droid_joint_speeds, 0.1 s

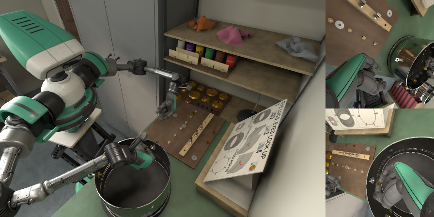R joints 91 64 -87 112 105 -57 88, 453 -93 188, -27 82 -50, 75 -15 -65, 3, tips 19 33 107, 19 57 108, 6 45 63, -10 43 56, -22 42 51. L joints 62 53 -53 91 117 -87 81, 441 124 178, -52 -84 -16, -37 5 93, 17, tips 15 -24 124, 15 -69 125, 7 -43 74, -10 -41 66, -21 -39 59. Torso joints 346. Base. Camera 656 -499 833, -22 70 -68, 95 30 0

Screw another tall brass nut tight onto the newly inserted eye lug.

[-0.42, 0.33, -0.13, 0.33, -0.18, 0.97, 0.64, 1.00, 0.000, 0.000, 0.000, 0.000, 0.000, 0.000, 0.000, 0.000, 0.000, 0.000, 0.000, 0.000, 0.000, 0.000, 0.000, -0.22, -0.20, -0.08, -0.27, 0.17, 0.33, 0.64, 0.82, 0.000, 0.000, 0.000, 0.000, 0.000, 0.000, 0.000, 0.000, 0.000, 0.000, 0.000, 0.000, 0.000, 0.000, 0.000, 0.000, 0.000, 0.000, 0.00]
